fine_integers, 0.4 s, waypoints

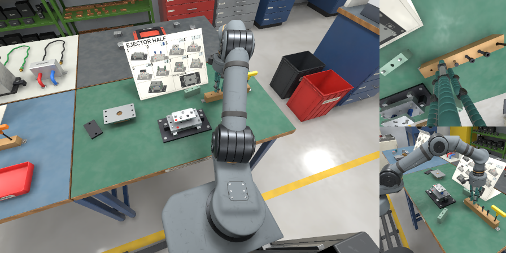R 650 -232 71, 1 0 -100, 34 -94 1, 27. Base. Camera 8 146 748, 54 -18 -82, -31 -95 0
65018,-23241,7145,30888,5441,171,2678,0,0,0

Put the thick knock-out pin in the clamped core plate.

65065,-23280,6952,30878,5444,200,780,-1,19,1
